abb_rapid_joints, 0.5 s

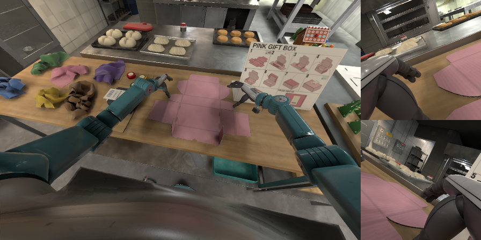R joints 50 23 -34 44 111 -39 -63, 667 -181 44, 27 54 -79, 77 37 52, 96, tips 14 -12 123, 21 106 124, 4 106 125. L joints 43 21 -33 66 29 -32 34, 679 190 32, 33 -37 -87, -94 -12 -30, 96, tips 14 12 123, 21 -106 124, 4 -106 125. Torso joints 347. Base. Camera 124 14 540, 54 11 -83, 19 -98 0
T_ROB_R: MoveAbsJ [50.1,22.6,-33.7,44.1,111.4,-39.2,-63.4], vmax, fine, tool0;
T_ROB_R: g_MoveTo 96.0;
T_ROB_R: Set_thumb [14.5,-12.2,122.7];
T_ROB_R: Set_index [21.2,105.7,124.2];
T_ROB_R: Set_middle [4.1,106.3,125.3];
T_ROB_L: MoveAbsJ [42.8,21.3,-33.1,66.0,29.2,-31.9,33.6], vmax, fine, tool0;
T_ROB_L: g_MoveTo 96.0;
T_ROB_L: Set_thumb [14.2,11.9,123.0];
T_ROB_L: Set_index [21.2,-105.7,124.2];
T_ROB_L: Set_middle [4.1,-106.2,125.3];
Set_torso [347.1];
Set_base [0.0,0.0,0.0];

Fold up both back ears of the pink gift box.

T_ROB_R: MoveAbsJ [50.7,26.7,-39.8,55.5,108.6,-33.5,-50.2], vmax, fine, tool0;
T_ROB_R: g_MoveTo 88.9;
T_ROB_R: Set_thumb [19.6,-7.4,124.6];
T_ROB_R: Set_index [21.2,105.6,124.3];
T_ROB_L: MoveAbsJ [43.3,20.4,-31.3,72.5,25.4,-38.4,37.6], vmax, fine, tool0;
T_ROB_L: Set_thumb [20.3,11.8,123.1];
Set_base [0.0,-0.1,0.0];
